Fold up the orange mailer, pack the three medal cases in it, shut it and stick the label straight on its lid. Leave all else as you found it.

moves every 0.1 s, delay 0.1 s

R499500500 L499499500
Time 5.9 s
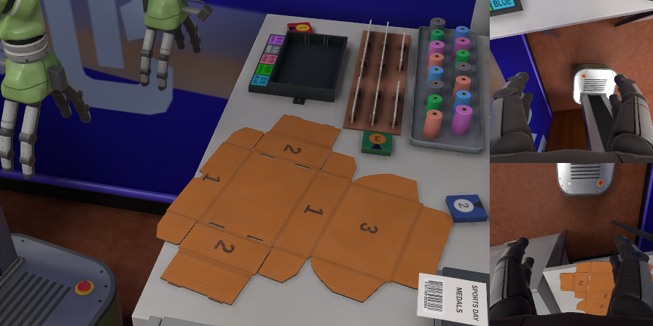C539 R424660457500600500539500592126t518426647i518574647m482574647r482426647e351621467 L463677542500600500461500408126t518574647i518426647m482426647r482574647e389631558

hold
L499500500
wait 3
B500499502
B501490511
R499499500 B504475527
B506461543
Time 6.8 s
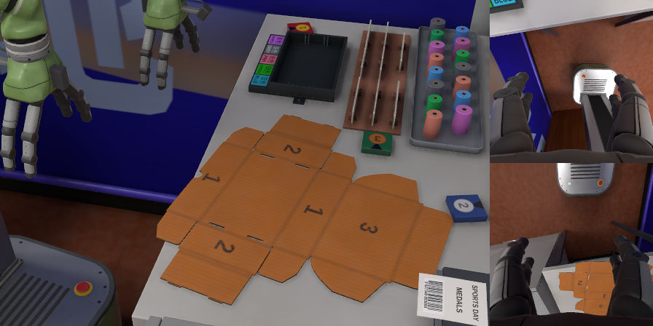C539 R425659458500600500536500593126t518426647i518574647m482574647r482426647e351621466 L462678543500600500463499407126t518574647i518426647m482426647r482574647e388631557

B507455551
B507456549
B506464539
B503480523
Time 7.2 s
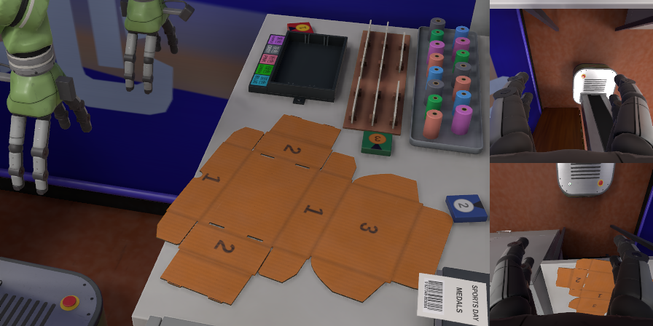C539 R428660448500600501523499597126t518426647i518574647m482574647r482426647e355621449 L453677538500600501477501403126t518574647i518426647m482426647r482574647e379631545

hold
hold
hold
hold
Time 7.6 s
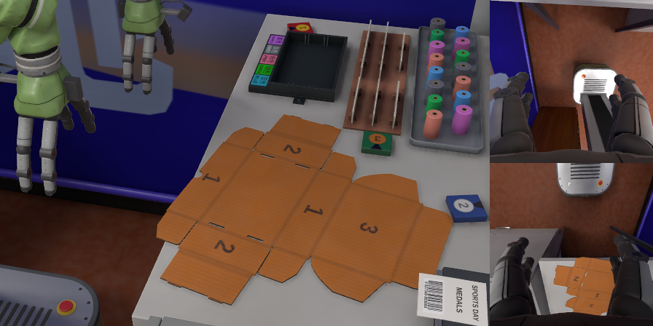C539 R430659450500600500520500598126t518426647i518574647m482574647r482426647e357620444 L452678540500600500479500402126t518574647i518426647m482426647r482574647e377631541

hold
hold
hold
hold
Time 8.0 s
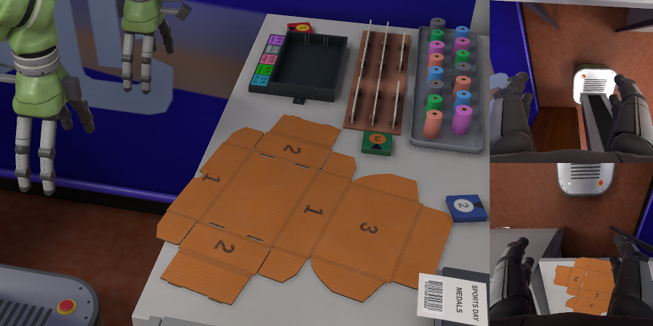C539 R430660448500600501520499598126t518426647i518574647m482574647r482426647e357620445 L452677539500600500479500402126t518574647i518426647m482426647r482574647e377631541

hold
hold
R508500498500500499500t500505500i500495500m500495500r500505500 L510498496500511498500t500494500i500506500m500506500r500494500
R517502494500500497500t500511500i500489500m500489500r500511500 L521497490500522496500t500489500i500511500m500511500r500489500
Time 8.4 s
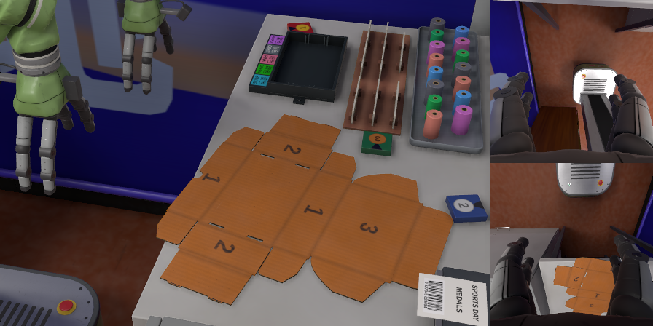C539 R430660449500600500520500598126t518426647i518573647m482573647r482427647e357620444 L452678540500600500477500403126t518574647i518426647m482426647r482574647e377631541

R522503492499500496500t500511500i500489500m500489500r500511500 L527497487500526496500t500489500i500512500m500512500r500488500
R523503492499500496500t500509499i500489499m500489499r500511499 L527497488500527496500t500491500i500511500m500511500r500489500
R522502493500500497500t500506500i500489500m500489500r500511500 L527497489500527495500t500494500i500511500m500511500r500489500
R521502494500500497500t500505500i500489500m500489500r500511500 L526496489500526494500t500495500i500511500m500511500r500489500
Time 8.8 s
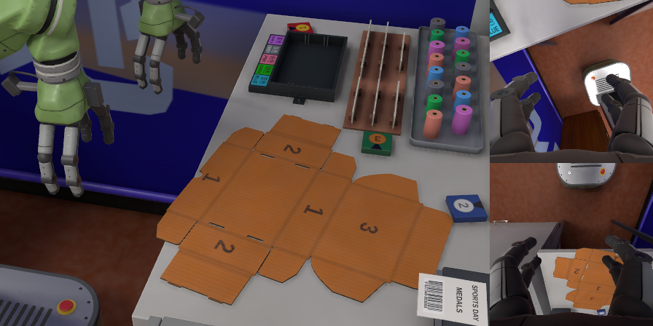C539 R440661445505600500520500598103t518440647i518559647m482559647r482441647e363623445 L464676534506600499442502419103t518560647i518441647m482441647r482559647e385633540

R521502494500500496500t500506500i500488500m500488500r500512500 L525496489500526494500t500495500i500511500m500511500r500489500
R521502494500500496500t500507500i500489500m500489500r500511500 L525496489500527495500t500493500i500511500m500511500r500489500
R521502493500500496500t500508500i500489500m500489500r500511500 L526497489501527495500t500492500i500511500m500511500r500489500
R521502493500500496500t500508500i500488500m500488500r500512500e508502499 L526497489502526494500t500491500i500512500m500512500r500488500e521505497
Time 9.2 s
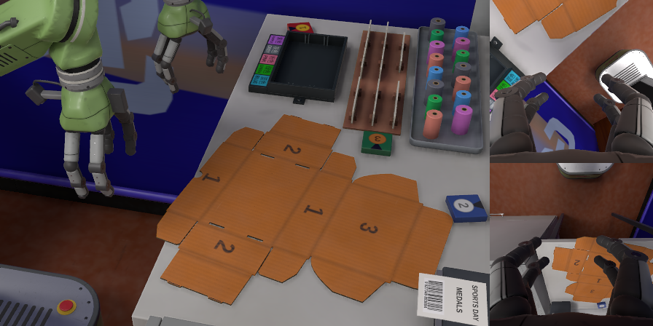C539 R450662443509600500520498598081t518448647i518545647m482545647r482455647e371625444 L476675529512599496415508448081t518552647i518455647m482455647r482545647e393634539

R521502493500500496500t500509500i500488500m500488500r500512500 L526497489502526494500t500491500i500512500m500512500r500488500
R521502493500500496500t500509500i500488500m500488500r500512500 L526496488502526494500t500491500i500512500m500512500r500488500
R521501493500500496500t500509500i500488500m500488500r500512500 L526496488502526493500t500492500i500512500m500512500r500488500
R521502494501500496500t500511500i500488500m500488500r500512500 L525496489503526493500t500489500i500512500m500512500r500488500
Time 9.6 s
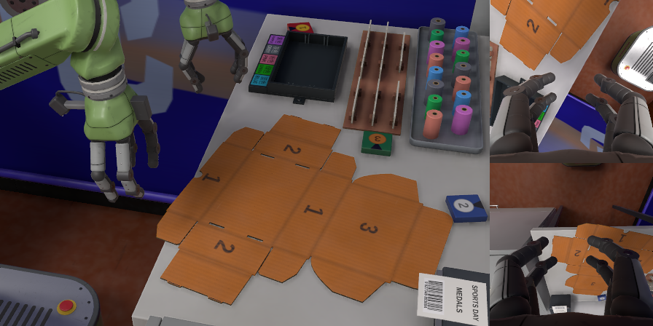C539 R460663440514599500520497598056t518459647i518531647m482531647r482469647e377625444 L488674524518598493403517484056t518541647i518469647m482469647r482531647e402635538

R521502494501500496500t500512500i500494500m500494500r500506500 L525496490503526493500t500488500i500506500m500506500r500494500
R521502493501500495500t500512500i500496500m500496500r500504500 L525497489503526493500t500488500i500505500m500505500r500495500
R521502493501500496500t500506500 L525497489504526493500t500497499i500503499m500503499r500497499
R521502493501500496500t500507498i500486496m500486496r500514496 L526496489504526493500t500492497i500515495m500515495r500485495
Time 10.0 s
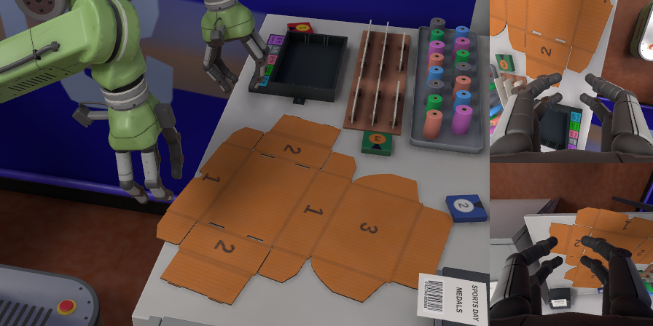C539 R469665437520598501520495598033t518474647i518522647m482522647r482478647e383626442 L499673520524597489406526523033t518527647i518478647m482478647r482522647e410635536

R521502493501500496500t500502500i500499500m500499500r500501500 L525496489504526492500t500497500i500501500m500501500r500499500
R521502494501499496500t500505499i500494498m500494498r500506498 L525496489504526492500t500497501i500497501m500497501r500503501
R520501494501499495500t500502501i500506502m500506502r500494502 L525497489505526492500t500500501i500495502m500495502r500505502
R520502493501500495500 L526497489505525491500t500498500i500497501m500497501r500503501
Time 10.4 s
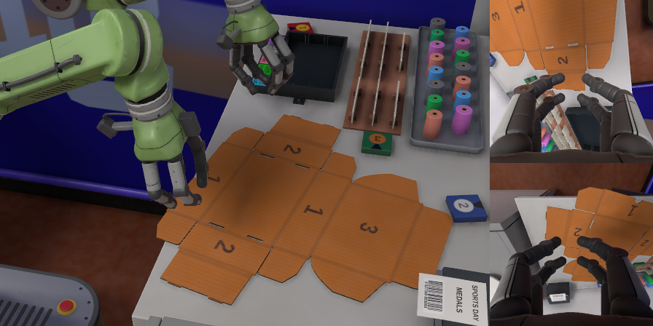C539 R479666434524597503519492598022t518478646i518516645m482516645r482484645e389626441 L511672515529595485425532558026t518523647i518481646m482481646r482519646e418633535

R521502493502500496500i500505501m500505501r500495501 L525497489505525491500
R521502493502499496500 L525496490505525491500
R521502493502499496500 L525496490505525491500
R520502493502499496500 L524497489506525490500
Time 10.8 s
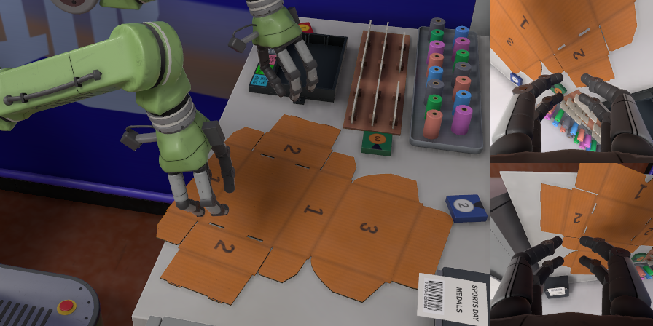C539 R489667431530595506517489598026t518479647i518521647m482521647r482479647e395626439 L523671510534592480456534583026t518521646i518480647m482480647r482520647e425629533

R521501494502499495500 L524497489506524490500
R521502494502500495500 L524496490506524490500
R520502493502500496500 L525496490506524489500
R520502493502499496500 L525497490507524489500
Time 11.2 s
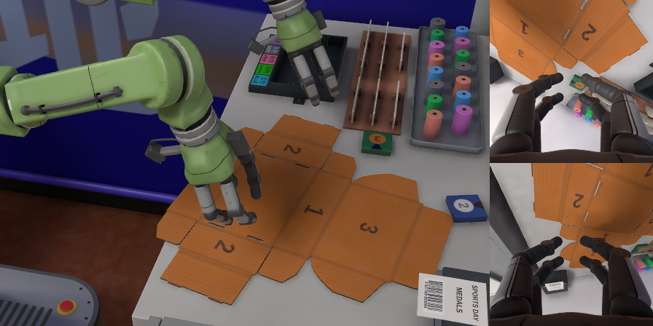C539 R499668428535593509516485598026t518479647i518521647m482521647r482479647e401625437 L534670505539589475494530595026t518521646i518480647m482480647r482520647e433625532

R521502493502499495500 L524497490507524489500
R520501494502499496500 L522496490507522489500
R511500496501499497500 L513497494504514493500
L504498498
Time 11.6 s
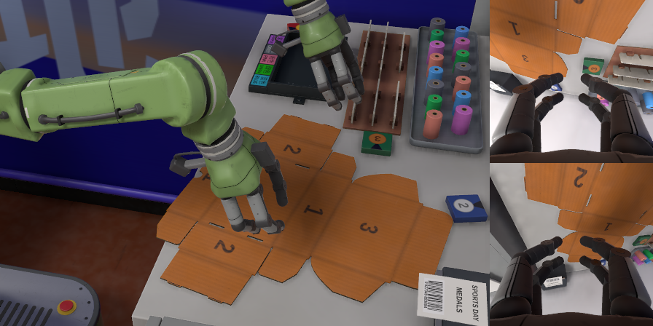C539 R508669426539591512514481597026t518479647i518521647m482521647r482479647e407622434 L545669500543585470529518594026t518521646i518480647m482480647r482520647e440618531

R498499500
hold
hold
hold
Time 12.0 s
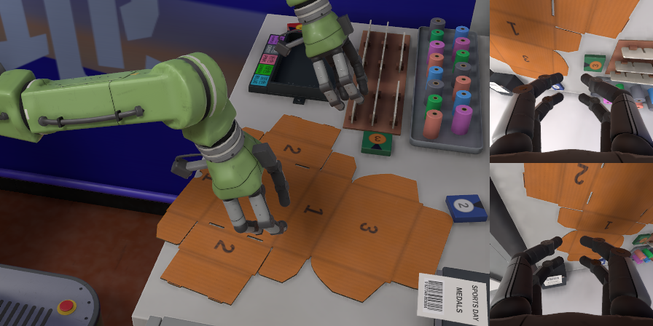C539 R508669425541591512513481597026t518479647i518521647m482521647r482479647e407622434 L545669500543585469531518593026t518521646i518480647m482480647r482520647e442617531

L498499500
R498499500
hold
L498498499
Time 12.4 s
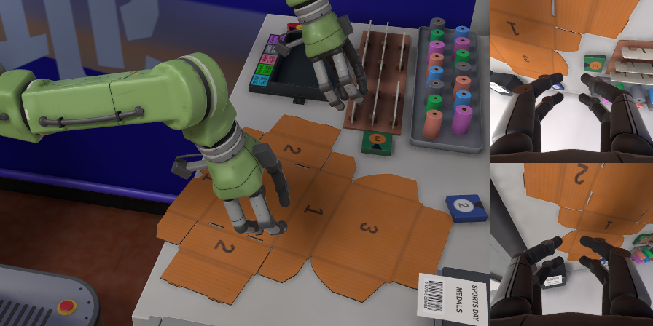C539 R508669425540591512513481597026t518479647i518521647m482521647r482479647e407622434 L545669500543585469531518593026t518521646i518480647m482480647r482520647e441617531

hold
hold
R499502500 L499502501
R499508500e503505499 L499508501e502506500
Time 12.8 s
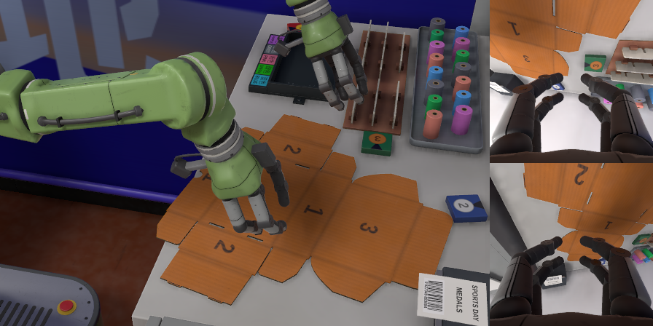C539 R508669425541591512513481597026t518479647i518521647m482521647r482479647e407622434 L545669500543585469531518593026t518521646i518480647m482480647r482520647e441617531

R499516500e503514499 L498516500e501516500
R499522500e503523499 L498523500e501523499
R499526500e503525499 L499526500e502523499
R499527500e502524499 L499526500e502522500
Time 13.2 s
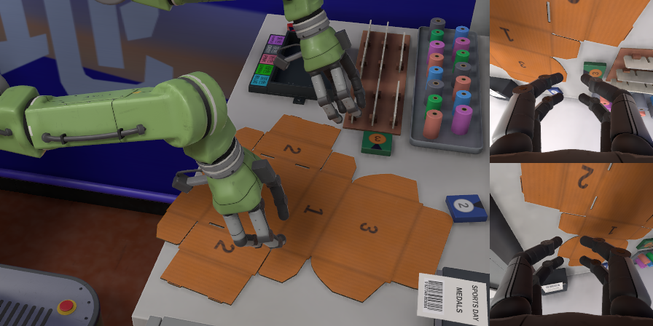C539 R508677425540591512513481597026t518479647i518521647m482521647r482479647e407628434 L545677500543585469531518593026t518521646i518480647m482480647r482520647e441624531

R499524500e502522499 L498524500e501521500
R499519500e503521499 L498518500e501520500
R499510500e503514499 L499510500e502514500
Le502504500
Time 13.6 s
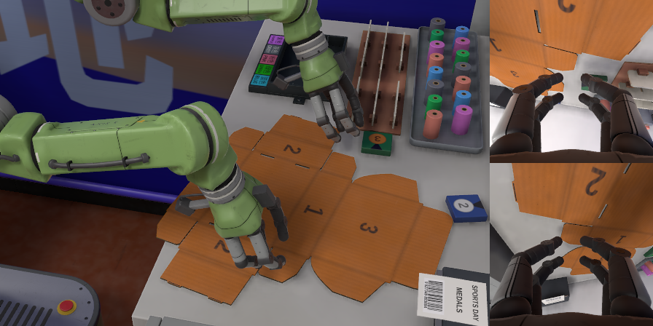C539 R508687425540591512513481597026t518479647i518521647m482521647r482479647e407639434 L545687500543585469531518593026t518521646i518480647m482480647r482520647e441634531

hold
hold
hold
hold
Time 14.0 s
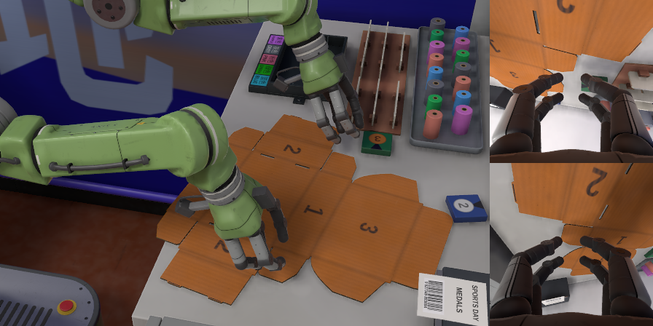C539 R508687425541591512513481597026t518479647i518521647m482521647r482479647e407640434 L545687500543585469531518593026t518521646i518480647m482480647r482520647e441635531

R499509499 L499508499
R498518498501500500500 L499517497500501499500
R498523498e502511499 L499522497e501499499
R498521500500501501500e503515499 L497520499501500500500e502497499
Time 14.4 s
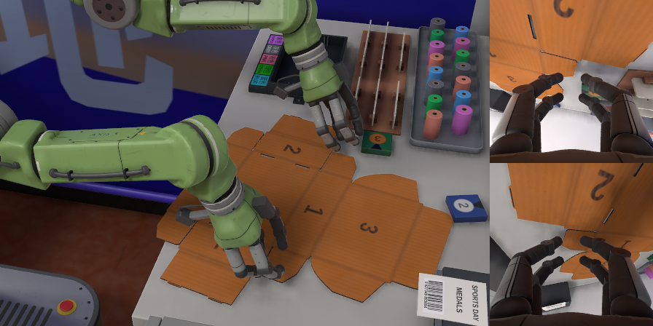C539 R508692425540591513513480597026t518479647i518521647m482521647r482479647e407641433 L545692499543585469531518593026t518521646i518480647m482480647r482520647e442635531

R493513504501501504500e503509500 L488512500501500504500e500499499
R486506507503500507500e502501500 L477505499501501509500e497503499
R481506503504499508500e500500498 L468505500501501512500e493508500
R478505497505499508500t501497501 L463505501500501513500e490511501
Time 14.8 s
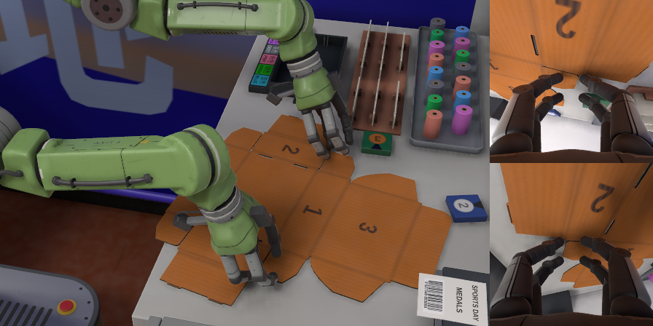C539 R505696426535593515515479597024t518482646i518521647m482521647r482479647e408644433 L540696499537588470531519593024t518520646i518480647m482480647r482520647e441636530

R477505494505499508500t501495501 L461505501499501514500e489511502
R476505494506499508500t501494502 L460505501499501514500t501502502
R476504494508499508500t501493502 L460504501498502514500t501503502
R476504494509499508500t501492503 L460504502496502514500
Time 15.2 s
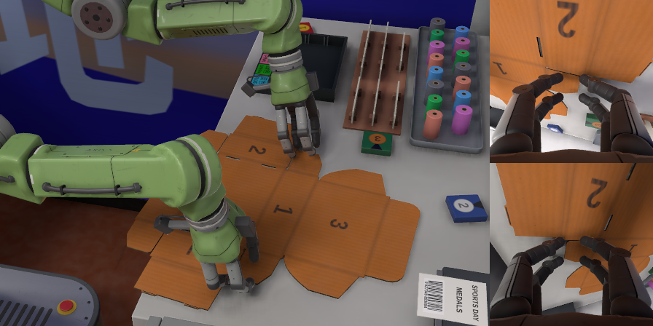C539 R496697424525594522516474595023t518483645i518521647m482521647r482479647e406644431 L524696500520593469528525593023t518519646i518480647m482480647r482520647e436641531

R477504496509499508500t501492503 L461504505495502515500t501505502
R477504500510499508500t501492503 L462505509495501515500
R478504502511499508500t501491503 L463504512494501515500t501506502
R479504503511500507500t500491503 L465504514493501514500
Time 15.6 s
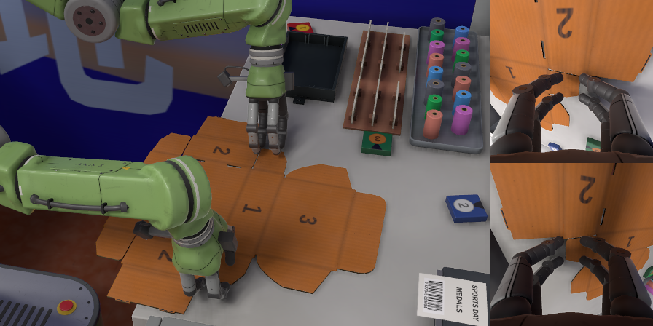C539 R487697423514593535518463591024t519481646i518521647m482521647r482479647e405644427 L508696502501593463524536590023t518518646i518480647m482480647r482520647e431644534

R486504502507500504500t500491503 L477503510495501509500t501507502
R493501501t500491503 L490500505
R497489500 L498488502t501508502
R496477500t500489502i500502500m500502500r500498500 L499476499501500501500
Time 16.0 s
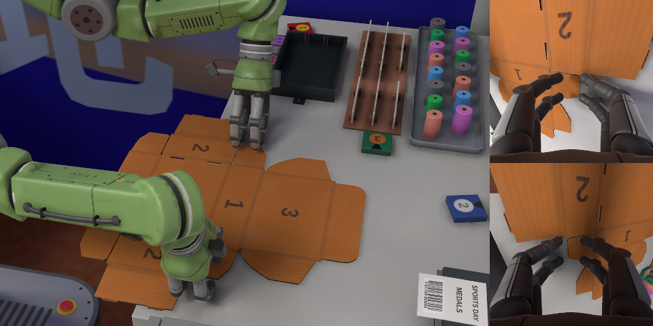C539 R483696423510590542520456588027t519478647i518521647m482521647r482479646e405643425 L500696505491590458520543588026t519521647i518480647m482480647r482520647e429645537

R483480503501500500500t500497499 L491481489504500500500t499500500
R466493507t500504498 L481495478508500498500t499496499
R456501509503500500500t500506498 L477503473512500497500
R454501509 L479504473515500497500t500497499
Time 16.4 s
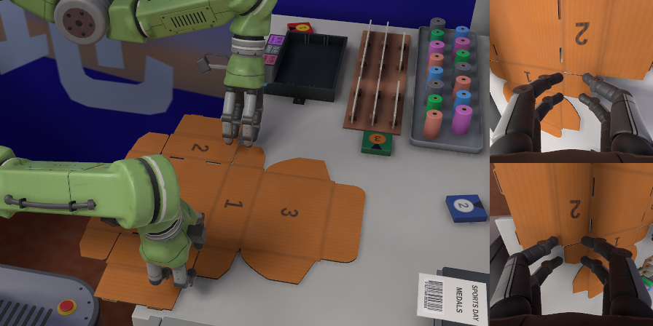C539 R474690425510590543520456587033t519474647i518523647m482523647r482477647e398645427 L496691499493594465521535591027t519523647i518480647m482480647r482520647e426645534

R455502509504499500500 L480505475516500497500
R456502509504499500500 L481505475516500496500
R456503509504500500500 L481505475516500496500
R456502510504500500500 L482504477515500497500
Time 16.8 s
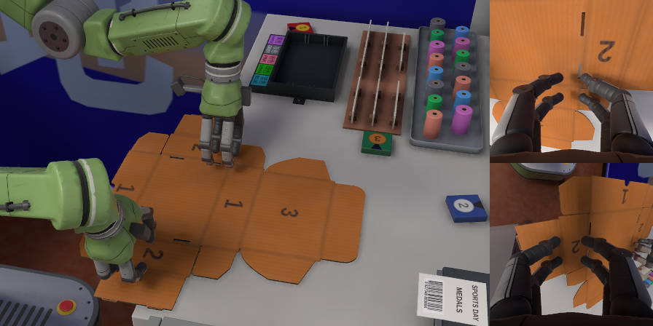C539 R455691429511587548519451585031t519476647i518523647m482523647r482477647e382652432 L488694488498599488522512597026t519521647i518480647m482480647r482520647e419647525

R456502510503499500500 L488502486510500498500
R458502509503499500500 L495500495
R473501506
hold
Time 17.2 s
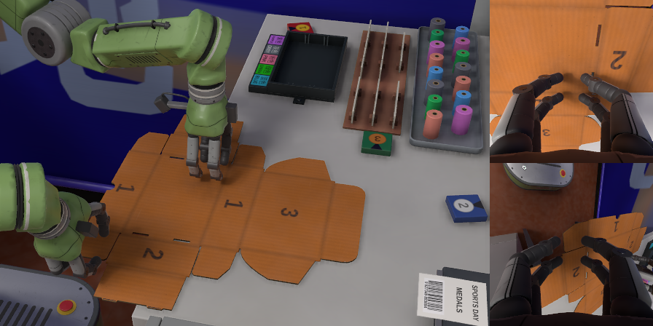C539 R437692433512585552519447583031t519476647i518523647m482523647r482477647e366654438 L484694484501600501522499598026t519521647i518480647m482480647r482520647e417647519

L500500501
hold
R499501501 L499500501
R499508502 L499504502
